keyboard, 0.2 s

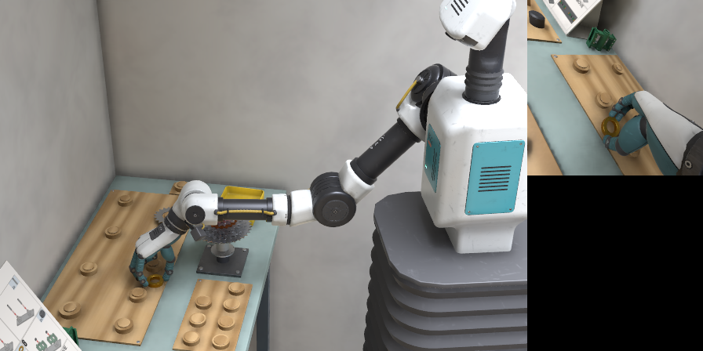R -256 1192 1495, -4 100 -1, -95 -4 -31, 35, tips 16 20 125, 24 69 126, 6 69 126, -10 43 56, -22 41 51. Base. Camera 1208, 0 52 85, 100 0 0

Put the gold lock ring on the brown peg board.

> z12 thumb 0 -6 0 index 0 8 0 middle 0 9 0 ring 0 -1 1 little 0 -1 1
